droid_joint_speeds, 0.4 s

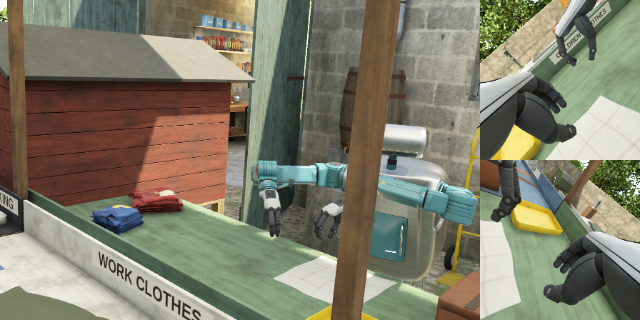R joints 102 48 -71 90 89 -61 8, 643 -188 165, 5 18 -98, 81 57 15, 34, tips 15 22 124, 22 71 126, 4 72 125. L joints 115 19 -85 105 60 -72 72, 559 -46 170, 10 -16 -98, -92 35 -15, 33, tips 15 -23 125, 22 -71 125, 4 -71 125. Torso joints 167. Base. Camera 1959 608 718, -79 -58 -20, -60 80 6

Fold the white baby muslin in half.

[0.01, -0.29, -0.05, -0.29, 0.10, -0.13, -0.49, 0.64, 0.000, 0.000, 0.000, 0.000, 0.002, 0.000, 0.000, 0.000, 0.000, 0.00, 0.29, -0.01, 0.32, 0.35, 0.20, -0.66, 0.63, 0.000, 0.003, 0.000, 0.000, -0.003, 0.000, 0.000, -0.004, 0.000, 0.001, 0.000, 0.000, 0.000]
